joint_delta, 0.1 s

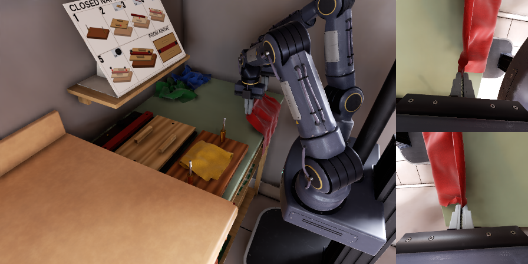R joints -39 27 -68 109 0 53 -114, 374 -352 87, -9 -8 -99, 100 -1 -9, 2. L joints -41 49 7 85 -17 65 -33, 378 -118 88, -8 0 -100, -100 -1 8, 2. Torso joints 439. Base. Camera 161 797 680, 35 -71 -61, -89 -45 1

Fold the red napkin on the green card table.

R569547558438537503488503 L524539491438487522468498
